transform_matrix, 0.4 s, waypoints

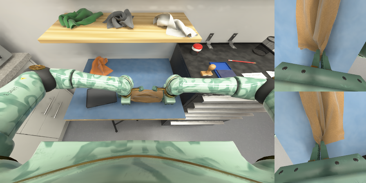R 400 -176 841, 13 0 -99, 99 1 13, 5. L 398 61 841, 13 0 -99, -99 0 -13, 6. Base. Head 0 58. Camera 127 0 1382, 53 0 -85, 0 -100 0
right matrix: -0.007 0.991 0.135 0.400 1.000 0.007 -0.002 -0.176 -0.003 0.135 -0.991 0.841; gripper: 0.005
left matrix: -0.002 -0.991 0.134 0.398 -1.000 0.001 -0.005 0.061 0.004 -0.134 -0.991 0.841; gripper: 0.006
base: 0.000 0.000 0.000
head: -0.001 1.013

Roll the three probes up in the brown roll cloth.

right matrix: -0.007 0.995 0.097 0.358 1.000 0.007 0.001 -0.177 0.000 0.097 -0.995 0.840; gripper: 0.007
left matrix: -0.001 -0.995 0.097 0.356 -1.000 0.001 -0.006 0.061 0.005 -0.097 -0.995 0.840
